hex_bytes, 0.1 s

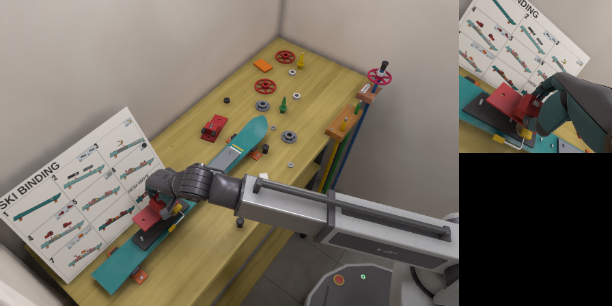R -193 884 524, -13 99 4, -75 -13 64, 37, tips 15 18 122, 24 71 123, 7 71 123, -8 29 64, -17 31 56. Base. Camera 1019, 0 79 61, 100 0 0

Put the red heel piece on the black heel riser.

86F7DE82C86E7CD7EDC11800800800800800800800800800800800800800800800800800800
